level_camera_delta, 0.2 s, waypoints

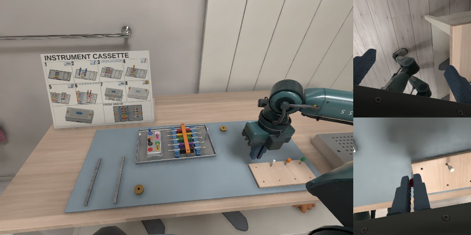R 240 407 305, 0 100 1, 99 0 12, 6. L -487 328 8, -1 100 0, 30 0 95, 110. Base. Camera 1310, 0 65 76, 100 0 0

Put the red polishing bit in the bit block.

R447486509499500500494 L500500500 B500500500
